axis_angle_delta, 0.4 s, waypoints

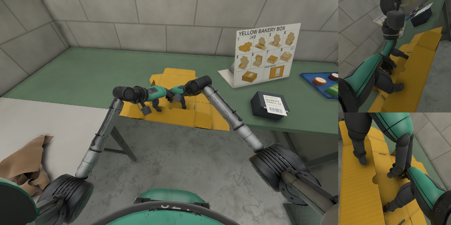R 569 0 14, 3 2 -100, 72 69 3, 96, tips 14 -13 122, 21 106 124, 4 110 125, -13 107 122, -28 104 102. L 514 57 61, 20 -23 -95, -65 70 -30, 54, tips 19 -11 125, 21 -80 125, 4 -80 125, -12 -81 122, -27 -83 109. Base. Head 4 46. Camera 119 6 505, 62 5 -79, 7 -100 -1

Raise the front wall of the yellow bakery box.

right position: 0.0 -0.1 -1.7; rotation: 0.63 0.74 -0.22 0.5; gripper: 9.0; thumb: 0.4 0.6 0.1; index: 0.0 0.0 0.0; middle: 0.1 -0.7 0.2; ring: 0.0 0.0 0.0; little: 0.0 0.0 0.0
left position: -0.7 0.4 0.6; rotation: -0.65 -0.75 -0.16 2.8; gripper: 3.8; thumb: -1.6 -1.6 -0.3; index: 0.0 0.0 0.0; ring: 0.0 0.0 0.0
base: 0.0 0.0 0.0
head: -0.1 0.0
